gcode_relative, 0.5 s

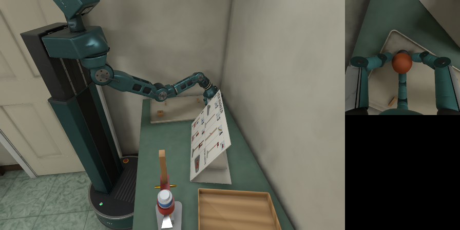R 583 375 775, 16 -8 -98, -93 -36 -12, 44, tips 0 -32 151, 26 15 150, -26 15 150. Base. Camera 624 -687 1517, -23 76 -61, 96 26 -4

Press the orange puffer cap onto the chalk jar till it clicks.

G91 G1 X-0.1 Y0.1 Z0.3 A0.0 B0.0 C0.0 S43.4
M100 (thumb) 0.0 7.6 0.0
M100 (index) -5.6 -2.8 0.4
M100 (middle) 5.3 -3.0 0.3
